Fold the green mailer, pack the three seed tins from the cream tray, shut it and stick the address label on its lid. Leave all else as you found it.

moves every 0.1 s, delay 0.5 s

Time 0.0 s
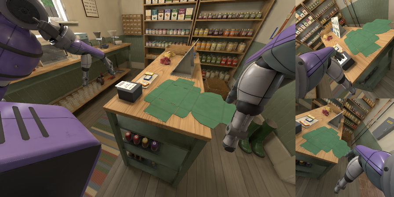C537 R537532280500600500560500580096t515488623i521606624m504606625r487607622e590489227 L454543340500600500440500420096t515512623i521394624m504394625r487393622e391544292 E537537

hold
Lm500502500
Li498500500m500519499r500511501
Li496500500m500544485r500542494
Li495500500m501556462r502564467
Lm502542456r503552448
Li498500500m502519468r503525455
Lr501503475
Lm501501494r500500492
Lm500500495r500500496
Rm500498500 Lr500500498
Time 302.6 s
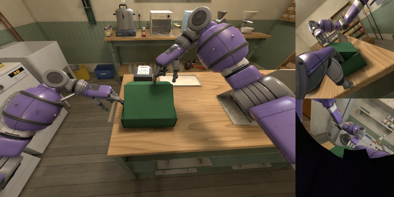C546 R518564338498600491404496474051t515502625i514592625m506544574r490540566e575549296 L462589323538593503408538494052t515498625i515407625m507456574r490460566e400578258 E500546

R469503506498482506500i500501500e459479509 Li501507502
R472503506498483505500e457471507 Li501508502
R481501505498489504500e466477504 Li501508501
R493501503 Li501508501
Ri500500501 Li500510501
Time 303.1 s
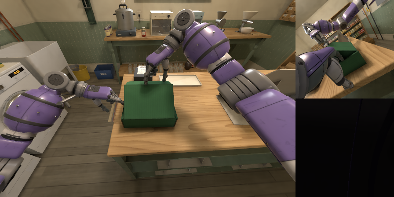C546 R504564340493599487413488452051t515502625i515591625m506544574r490540566e560544301 L462590323539592503408539494054t515498625i515403625m507456574r490460566e400579258 E500546

R501500501501500500500i499500501
Li500510501
Li501510501
R501503501497501503500 Li501511501
R503506501493502508500 Li501511501
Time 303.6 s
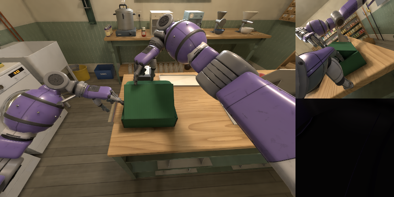C546 R496565341490598483423481439051t515501625i516592625m506544574r490540566e547536303 L462590323539592503408539494053t515499625i515404625m507456574r490460566e400579258 E500546

R503508501491503511500 Li501511502
R503508500491505511500 Li501512502
R502507498492507510500
R502507497493508510500
R503507497493510510500 Li501512501
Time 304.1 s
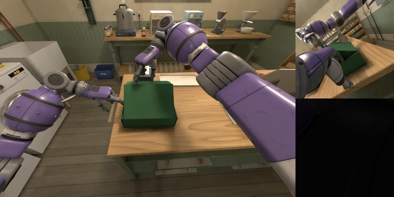C546 R496566341484596479424474440051t515501625i515592626m506544574r490540566e547537303 L462590323539592503408540494052t515499625i515406625m507456574r490460566e400579258 E500546

R502507497494511509500t501501500 Li501512501
R502506497495512507500
R501506497496513506500t502502500 Li501512501
R501508497496514506500
R501508497497515505500 Li501512501
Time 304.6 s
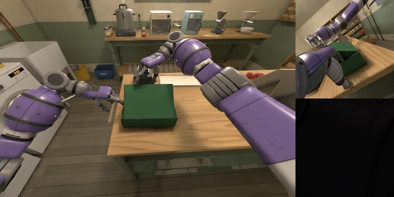C546 R497568340464588470425454453052t514501625i515592626m506544574r490540566e553545302 L462590323540592503408540494052t515499625i515407625m507456574r490460566e400579258 E500546

R500506498498511503500t503502500
Rt504502500i500499499 Li501512501
Rt505502500
hold
R499502499i500498500
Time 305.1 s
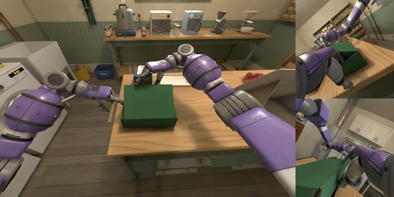C546 R497571338446581476422441478052t513501624i515593626m506544574r490540566e569563294 L462590323540592503408540494052t515499625i515407625m507456574r490460566e400579258 E500546

R498504500500502497500t505502501 Li501513500
R498508503501505493500e508497499
R497510504502505491500i500498501
R496510504502504490500t505503501i500498501
R495511504502503490500 Li501512501
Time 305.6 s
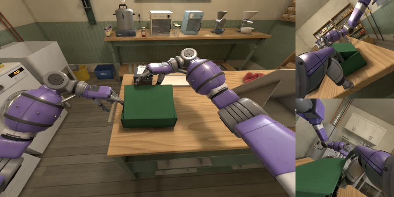C546 R497572338444580477422440482052t514501624i515593625m506544574r490540566e571564292 L462590323540592503408540494051t515499625i515408625m507456574r490460566e400579258 E500546

R495511504502501490500
R498508504502498488500t506502500
R501503504502495486500 Li501512502
R504501503503494485500
R505501503503493484500
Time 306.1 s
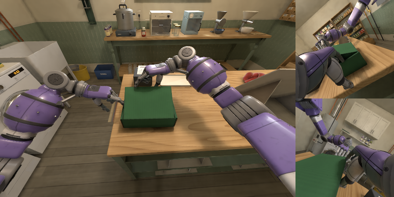C546 R496576340454587483414451485051t514502624i515591625m506544574r490540566e573562292 L462590323540592503408540494051t515499625i515409625m507456574r490460566e400579258 E500546

R504500502503495484500
R500499501504499485500t498499500i500496501
R499500500504501484500t496498500
R498501499504502484500i500495501
R498504497503506488500t497499500
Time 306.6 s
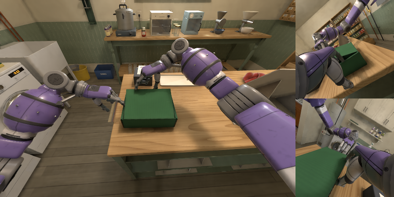C546 R498578342476596486407473476050t519504625i515594625m506544574r490540566e568555297 L462590323540592503408540494051t515499625i515408626m507456574r490460566e400579258 E500546

R500510495501511494500i501495501
R501510496500510498500e513504496
hold
Ri501497500 Li501511500
hold
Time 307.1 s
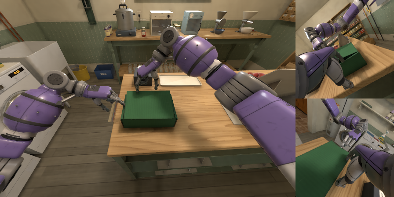C546 R499578342504600492403502476051t516502625i515593626m506544574r490540566e564547300 L462590323540592503408540494051t515499625i515408626m507456574r490460566e400579258 E500546

hold
Ri500498500
hold
R501504499500502501500 Li500511501
R502508498500506502500i500499500
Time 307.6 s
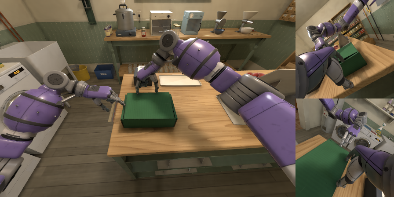C546 R499580340506599492401505486050t515502625i515591626m506544574r490540566e568548299 L462590323540592503408540494051t515499625i515408625m507456574r490460566e400579258 E500546

R502510497499507503500
R502510497499507503500i500499500
R501510498500505502500 Li501510501
R500511499
R500508500
Ri501499500
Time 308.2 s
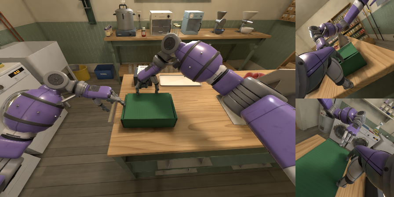C546 R499582339502600492400502493050t515502625i515592625m506544574r490540566e571551297 L462590323540592503408540494051t515499625i515409625m507456574r490460566e400579258 E500546

Li501511502
Rt501500500 Li501512502
hold
hold
R505479500499504499500i501497501 L498488497502499504500i501508501
R511455500499510498500t500506500i500492500 L495470494506497506500t500494500i500507500
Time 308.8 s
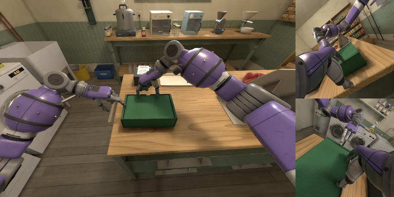C546 R500585339500600492400500498051t515502625i515592625m506544574r490540566e574554296 L462590323540592503408540494052t515499625i515407626m507456574r490460566e400579258 E500546

R521453499499519497500t500511500i500488500 L490462489512494508500t500489500i500506499
R530470497497527496500t500511500i500489500 L487467483517492509500t500489500i499506499
R534481498497531495500t500509500i500495500e533485486 L486475482519491509500t500489500i500509500
R535485500498533495500t500503500i500495500 L487481483518492509500t500490500i500511500
R535488499497532495500t501513499i501485498m500500497r500500497 L492490490511495506500t500491500i500512500
R535488499497532494500t500501500i499500500m500500501r500499500 L498497497t500491500i500514500
R534489500497531494500t499500500m500500501r500500501 Lt500490500i501514500
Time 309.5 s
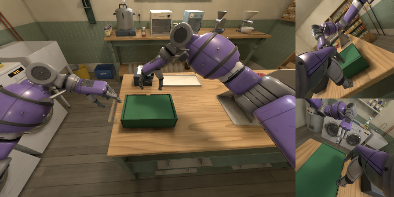C546 R505571338502600490401503514042t515506625i515584625m506544574r490540566e579547295 L460579320532594514406533493043t515494625i515416626m507456574r490460566e395574255 E500546

R534489500497532495500t499496500i499508501 Lt500489500i500507500
R535488498497532495500t500498500 Lt500489500i501506500
R535488498498531494500 Lt501497499i501507498r500500499
R535488499497532494500e510485492 Lt501491497i502514496m500500498r500500498
R532489499497529495500r500500499 Lt500497500i500500499m499500500r500499500
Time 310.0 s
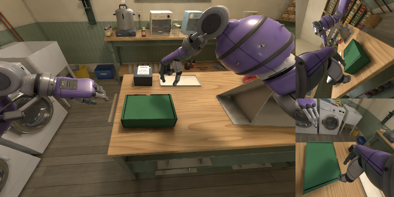C546 R524563338504599484428514568021t516520624i516570625m506544573r490540565e595540288 L454571315517590540403524489020t515479625i515432626m507456574r490460566e386568243 E500546

R521493500499519496500 Lt500494499i500502499r500499500
Lt501491497i501506497m500500497r500499498
R500500500 Lt499501501i499496502m500500501r500500501
Lt500500501i500497501m500500501r500501500
Li500498501m500500499r500500499
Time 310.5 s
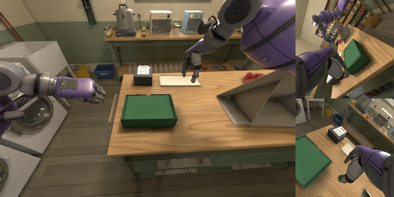C546 R543556337501597477481523596030t515516624i515578626m506544575r490540567e602533282 L454571315518590540404524489000t515466624i517447624m507456574r490460565e386568243 E500546

Lt500502501i500497501m500500501r500500501
Lr500500501 B500501500
B500503500
Lt500501500i499499500 B500507501
L499500500 B499511502
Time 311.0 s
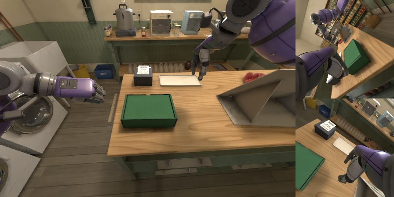C546 R549554337501597476498524597030t515516624i515578626m506544575r490540566e603531281 L454571315518590540404524489000t515462624i516445625m506456574r490460566e386568243 E500546

B499515502
B499518502
B499521502
B498523503
B498526503
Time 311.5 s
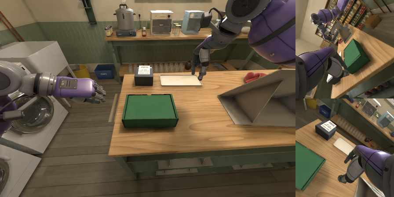C546 R549554337501597476498524597030t515516624i515578626m506544575r490540566e604531281 L454571315517590540403524489000t515464625i516443626m506456574r490460566e387568243 E500546

B498529503
B498532504
B498533504
B498534504
B498536504
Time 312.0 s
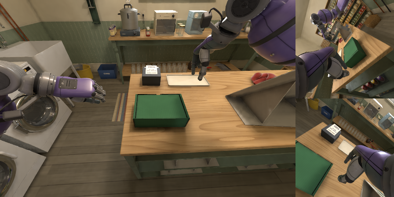C546 R549554337501597476498524597030t515516624i515578626m506544575r490540566e603531281 L454571315518590540403524489000t515464625i516443626m506456574r490460566e386568243 E500546

B498537504
B497539505
B497539505
B498538505
B498537504
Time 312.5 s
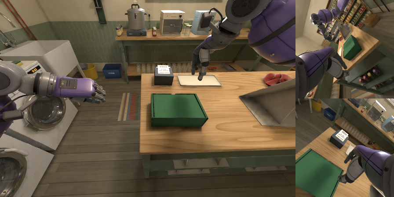C546 R549554337501597476498524597030t515516624i515578626m506544575r490540566e603531281 L454571315518590540403524489000t515464625i516443626m506456574r490460566e386568243 E500546

B498536504
B498536504
B498533504
B498532504
B498530504
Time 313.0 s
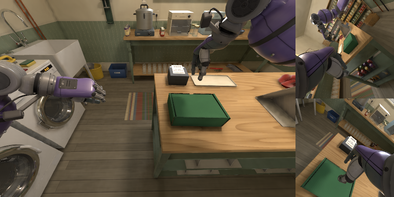C546 R549554337501597476498524597030t515516624i515578626m506544575r490540566e606531281 L454571315518590540404524489000t515464625i516443626m506456574r490460566e389568244 E500546

B498527503
B498525503
B498522503
B499519502
B499515501
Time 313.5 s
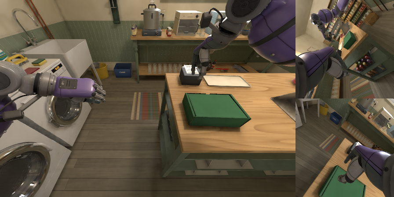C546 R549554337501597476498524597030t515516624i515578626m506544575r490540566e604531281 L454571315518590540404524489000t515464625i516443626m506456574r490460566e387568243 E500546

B499511501
B500508501
B500505501
B502502501
B509503502
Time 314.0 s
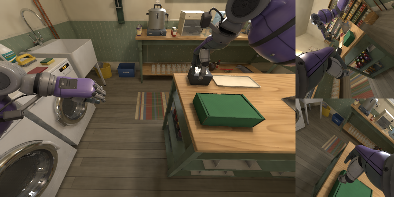C546 R549554337501597476498524597030t515516624i515578626m506544575r490540566e604531281 L454571315518590540404524489000t515464625i516443626m506456574r490460566e387568243 E500546

B521507503
R499501503499500500500 B533511505
B544515508
B552518509
B556519510
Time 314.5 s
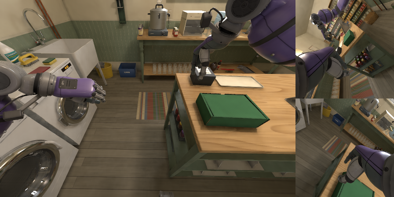C546 R549554337501597476498524597030t515516624i515578626m506544575r490540566e604531281 L454570315518590540404524489000t515464625i516443626m506456574r490460566e387568243 E500546

B557520510
B557520510
B555519509
B547516508
R501500498 B539513507
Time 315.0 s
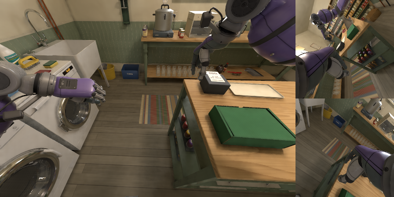C546 R549554337501597476498524597030t515516624i515578626m506544575r490540566e605531277 L454571315518590540404524489000t515464625i516443626m506456574r490460566e388568240 E500546

B528510505
B517506503
hold
hold
hold
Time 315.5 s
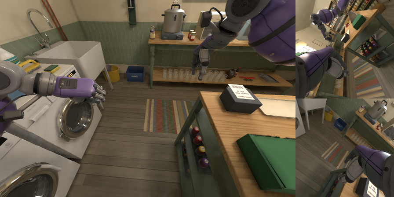C546 R549554336501597475498525597030t515516624i515578626m506544575r490540566e603531280 L454571315518590539404524489000t515464625i516443626m506456574r490460566e387568242 E500546

hold
hold
hold
hold
R525501503500501500500
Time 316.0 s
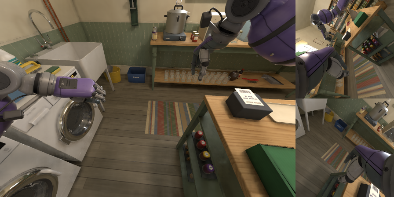C546 R549554337501597476498524597030t515516624i515578626m506544575r490540566e603531281 L454570315518590540403524489000t515464625i516443626m506456574r490460566e386568244 E500546

R549503507499502500500
R560503508499503500500
R559503508
R558503508500502500500
R556503508499503500500e511497484
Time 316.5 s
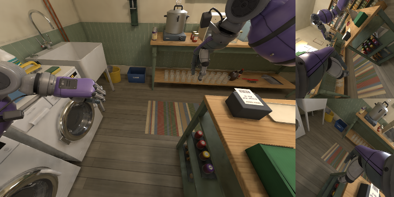C546 R550554337501597476497524597030t515516624i515578626m506544575r490540566e603531281 L454571315518590540404524489000t515464625i516443626m506456574r490460566e386568243 E500546

R558503508499503500500
R558503508500503500500
R558504508
R557504508500502499500
R554508508500503499500
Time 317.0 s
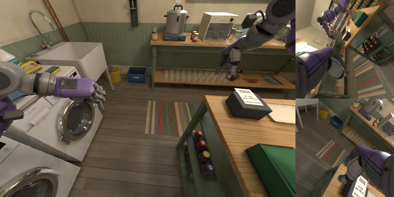C546 R582556341499597474502526597030t515516624i515578626m506544575r490540566e613533270 L454571315518590540404524489000t515464625i516443626m506456574r490460566e386568243 E500546

R549515509500502499500
R534532510500501499500
R517544509500501499500
R506532506
R501512502
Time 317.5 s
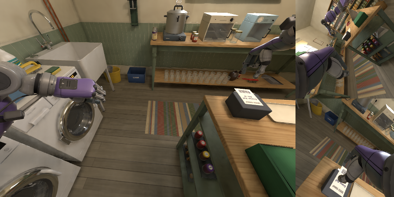C546 R617559346497596473507527596030t515516624i515578626m506544575r490540566e615532267 L454571315518590540404524489000t515464625i516443626m506456574r490460566e386569243 E500546

hold
hold
hold
hold
R500499500
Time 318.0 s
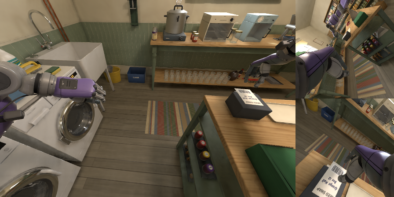C546 R627574350497596472509528596030t515516624i515578626m506544575r490540566e613536269 L454571315518590540403524489000t515464625i516443626m506456574r490460566e386569243 E500546

hold
hold
hold
R500512500e502501497
R500524499
R500528498500501500500
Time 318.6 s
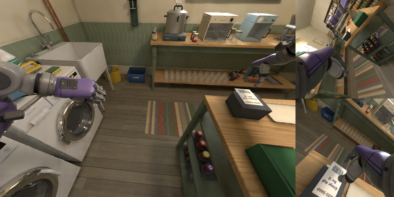C546 R627574350497596473509527596030t515516624i515578626m506544575r490540566e613536269 L454571315518590540404524489000t515464625i516443626m506456574r490460566e386568243 E500546

R499526496
R498517489
R498505484
R499500488
hold
hold
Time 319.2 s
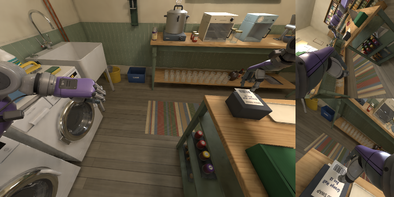C546 R627582349497596473509528596030t515516624i515578626m506544575r490540566e614538267 L454571315518590540404524489000t515464625i516443626m506456574r490460566e386568243 E500546

hold
R500495499t500503500i500496500
R500490497t500505500i500494500
R500490498t500505500i500494500
R499493501t500505500i500494500
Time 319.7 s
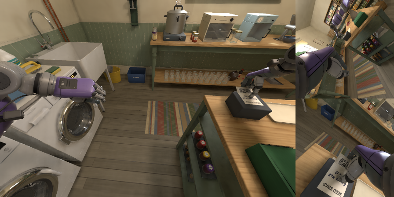C546 R626586344497596473510527596030t515515624i515578626m506544575r490540566e618540261 L454571315518590540404524489000t515464625i516443626m506456574r490460566e386568243 E500546

R500495502t500504500i500494500
R500496501t500504500i500494500
R500498502499500500500t500504500i500493500
R500500502498500500500t500505500i500493500
R500501502498500500500t500505500i501493500
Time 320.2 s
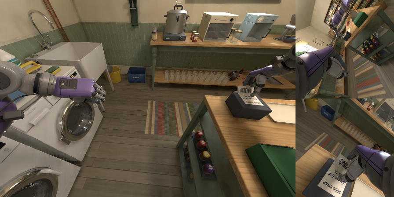C546 R626583344497596473510527596024t515519624i515573626m506544575r490540566e618539261 L454571315518590540404524489000t515464625i516443626m506456574r490460566e386568243 E500546

R500500502498500500500t500505500i501493500
R500500502497500500500t500505500i501493500
R500500503t500505500i501493500
R500500503498500500500t500505500i501493499
R500501502497500501500t499505500
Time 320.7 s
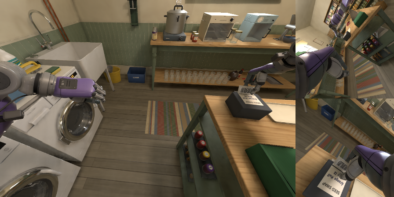C546 R626581345497596471510529595012t515526625i515562626m506544575r490540566e617538263 L454571315518590540404524489000t515464625i516443626m506456574r490460566e386568243 E500546

R500501502t499505500i500497499
R500500502498500500500t500506500
R500500502498500500500t500506500
R500500502498500500500t500506500
Rt501508497i501492497m500500499
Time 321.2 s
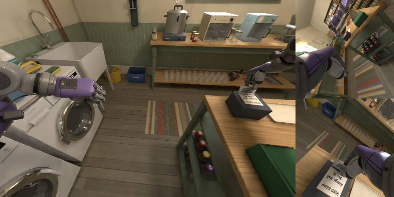C546 R626581346497594467510533594001t515532625i517554626m506544575r490540566e615538266 L454571315518590540403524489000t515464625i516443626m506456574r490460566e386568243 E500546

R500500501t502516493i503483493m500500497r500500497
Rt503522490i505476489
Rm500500497r500500497
R499499500m500500497r500500497
R500494499t503522490i504479490m500500497
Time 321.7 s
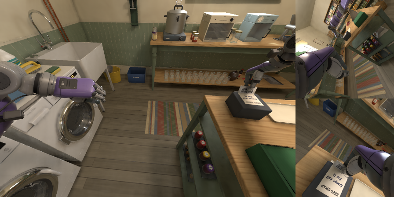C546 R626581347496593463509537592000t515539625i516553626m506544575r490540566e612537271 L454571315518590540403524489000t515464625i516443626m506456574r490460566e386568243 E500546

R499487497m500500497r500500497
R499484496m500500497r500501497
R499485495m500500497
R499485494
R499485494m500500497r500501498
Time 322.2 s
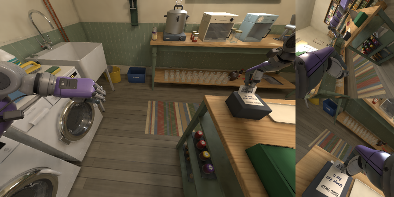C546 R626581347496593463509537592000t515540624i517550625m506544571r490540562e612537271 L454571315518590540404524489000t515464625i516443626m506456574r490460566e386568243 E500546

R499485493
R499485492
R498483489t504521491m500501498r500501499
R498480485
R498478484e507491490
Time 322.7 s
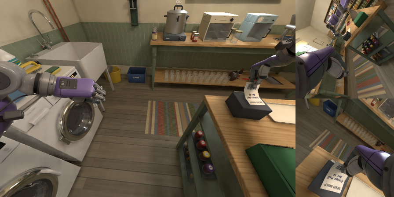C546 R625573344496593463509537592000t514541624i517550625m506544566r490541558e613535269 L454571315518590540404524489000t515464625i516443626m506456574r490460566e386568243 E500546

R498476486e505490493
R498475491e502489498
R499476494
R499483497
hold
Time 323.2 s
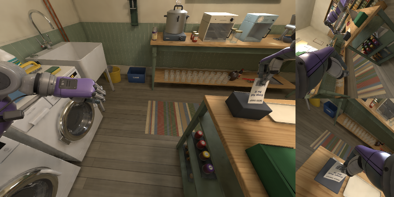C546 R625564339496593463509537593000t514541624i517550625m506545563r490543556e616532264 L454571315518590540404524489000t515464625i516443626m506456574r490460566e386568243 E500546

hold
hold
hold
R475502497499499500500
R450503494
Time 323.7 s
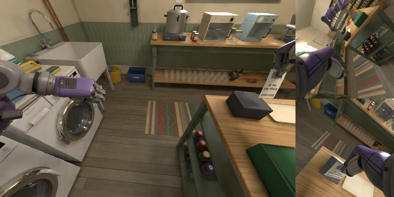C546 R624551334496593463509537593000t514541624i517550625m506545562r490543556e617527262 L454570315518590540404524489000t515464625i516443626m506456574r490460566e386568243 E500546

R440503492500499500500
R441503491500499500500
R442504492500498501500
R441504492
R441503492499499501500e492499514
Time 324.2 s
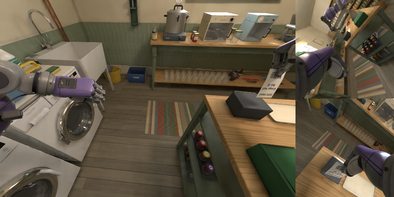C546 R620551333496593463509537592000t514541624i517550625m506545562r490543556e617528262 L454570315518590540403524489000t515464625i516443626m506456574r490460566e386568243 E500546

R439503492t505521491
R440503492500499500500
R440504492500498501500
R442503493500498501500e481492524
R441503492e477488526
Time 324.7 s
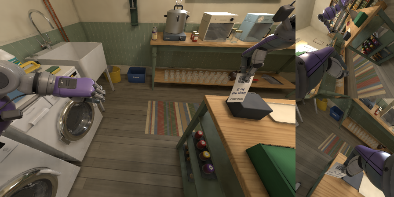C546 R588553329498593463506537593000t514541624i517550625m506545562r490543556e617531263 L454570315518590540403524489000t515464625i516443626m506456574r490460566e386568243 E500546

R441502492500499500500e475486526
R441503492e471488527
R442503493500499501500e467485526
R441503493500498501500e462485526
R443503492e458491525
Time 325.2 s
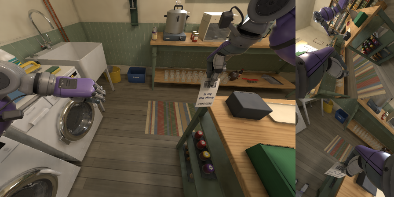C546 R555556324499593463504537593000t515541624i517550625m506545562r490543556e609530275 L454570315518590540403524489000t515464625i516443626m506456574r490460566e386568243 E500546

R441503492500499501500e454495524
R442503493500498501500e454495520
R445503492
R468502495
R489501499t506521491
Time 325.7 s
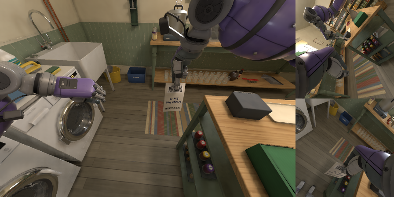C546 R519557319500593463502537593000t515541624i517550625m506545562r490543556e586522293 L454571315517590540403524489000t515464625i516443626m506456574r490460566e386568243 E500546

hold
hold
hold
hold
B497499499
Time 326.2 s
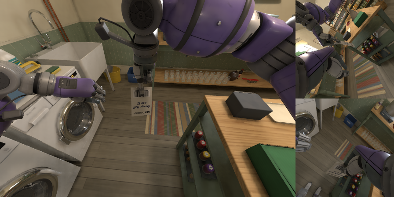C546 R494559316500593462500538593000t515541624i517550625m506545562r490543556e568520300 L454570315518590540403524489000t515464625i516443626m506456574r490460566e387568243 E500546

B488496498
B476491496
B465486494
B454483492
B447480491
